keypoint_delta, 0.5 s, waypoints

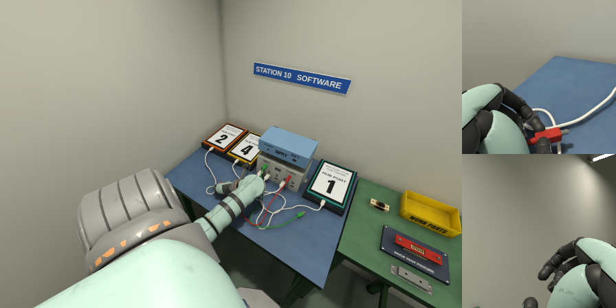R 502 414 -2, 44 54 72, 86 -48 -17, 14, tips 14 21 91, 14 58 91, 5 36 63. L -65 647 494, -16 75 64, 97 0 24, 0, tips 13 -28 91, 16 -47 93, 6 -36 54. Base. Head 55 42. Camera 671, -2 68 73, 100 4 0

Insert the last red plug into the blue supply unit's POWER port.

R500500500504498499496502501t500500500m500500500 L501484500503500499511500502t504477484i505522482m500499499 B500500500 E500500
